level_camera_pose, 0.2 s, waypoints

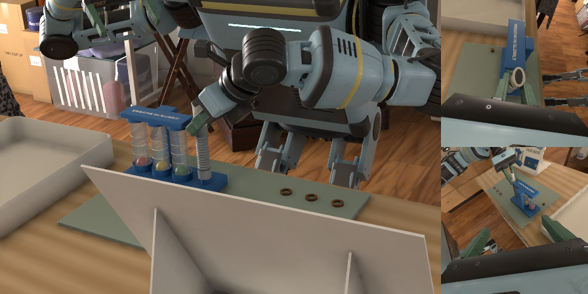R -212 399 1467, 41 60 -68, -87 2 -50, 110. L -70 512 1188, -55 71 44, 62 1 78, 24. Camera 657, -3 42 91, 100 6 0
R447600617541560432413502450110 L483628547445571544562501578024

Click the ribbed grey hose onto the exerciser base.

L483631547445571544562501578000
